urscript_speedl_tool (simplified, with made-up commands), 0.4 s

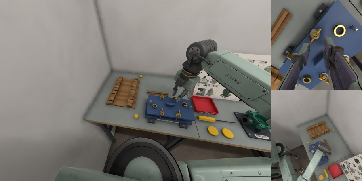R 229 388 317, 0 100 0, 52 0 -86, 27. Base. Camera 518, 0 74 67, 100 0 0

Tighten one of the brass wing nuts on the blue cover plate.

speedl(in_tool([-0.056, 0.009, -0.003, 0.00, 0.00, -1.99]), a=5)
rq_move(197)
set_base([0.000, 0.000, 0.000])
